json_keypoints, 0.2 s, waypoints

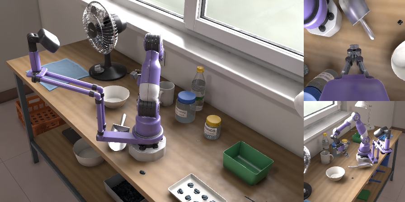R 177 51 98, -48 19 -86, 51 86 -10, 0. Camera -1056 -85 924, 84 6 -55, 8 -100 2
{"arm": {"points": [235.3, 28.0, 200.5, 172.4, 42.2, 98.8, 182.5, 59.3, 96.9]}}

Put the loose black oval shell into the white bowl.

{"arm": {"points": [235.7, 29.9, 197.2, 163.1, 29.9, 98.0, 189.1, 77.0, 93.6]}}
